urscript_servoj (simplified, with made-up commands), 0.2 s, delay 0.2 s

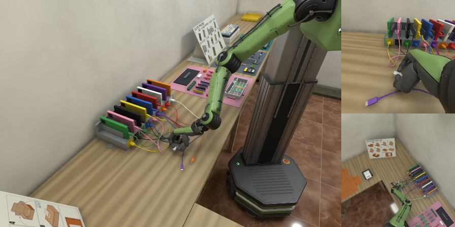R joints -14 46 66 -62 151, 263 -671 27, 37 -35 -86, -69 -73 0, 1, tips 18 34 107, 19 57 109, 7 44 67, -10 42 59. Torso joints 838. Base. Camera 940 -703 789, -78 2 -63, 4 100 -2
servoj([-0.2511, 0.8034, 1.1445, -1.0885, 2.6428])
rq_move(252)
set_thumb([0.018, 0.034, 0.107])
set_index([0.019, 0.057, 0.109])
set_middle([0.007, 0.044, 0.067])
set_ring([-0.010, 0.042, 0.059])
set_torso([0.838])
set_base([0.000, 0.000, 0.0000])

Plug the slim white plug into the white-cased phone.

servoj([-0.2688, 0.8121, 1.1797, -1.1177, 2.6398])
rq_move(255)
set_thumb([0.018, 0.038, 0.105])
set_index([0.019, 0.052, 0.106])
set_middle([0.007, 0.044, 0.068])
set_base([0.000, 0.000, -0.0001])
